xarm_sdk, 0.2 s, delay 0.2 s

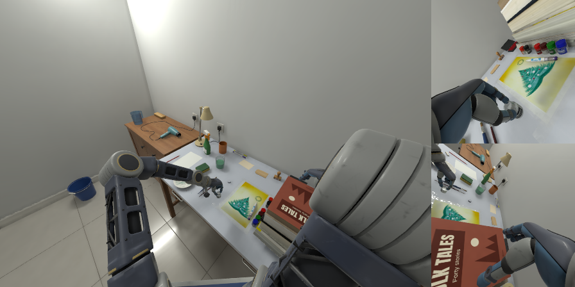R 496 -381 346, 0 0 -100, 100 0 0, 81, tips 13 -10 103, 18 89 104, 3 90 105, -11 90 102. L 687 -47 92, -5 -16 -99, -52 85 -12, 8, tips 12 -24 105, 13 -53 106, 6 -37 56, -8 -35 50. Camera 151 -4 795, 83 -4 -56, -5 -100 0
right.set_servo_cartesian([495.7, -381.1, 346.4, -179.9, 0.0, 90.0])
right.set_gripper_position(850)
right.move_thumb(12.5, -10.3, 103.3)
right.move_index(17.8, 89.0, 104.3)
right.move_middle(3.3, 89.6, 105.3)
right.move_ring(-10.6, 89.9, 102.2)
left.set_servo_cartesian([687.1, -47.4, 92.2, -173.3, -7.1, -149.1])
left.set_gripper_position(82)
left.move_thumb(11.9, -24.5, 105.1)
left.move_index(13.3, -53.0, 105.8)
left.move_middle(5.8, -36.8, 55.6)
left.move_ring(-8.2, -34.8, 49.8)

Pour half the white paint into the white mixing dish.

right.set_servo_cartesian([495.6, -381.2, 346.5, -179.9, 0.0, 90.0])
left.set_servo_cartesian([698.2, 26.1, 78.9, -173.3, -7.2, -140.2])
left.set_gripper_position(0)
left.move_thumb(12.9, -34.4, 102.8)
left.move_index(14.5, -44.1, 103.2)
left.move_middle(5.7, -36.7, 56.2)
left.move_ring(-8.1, -34.9, 49.7)
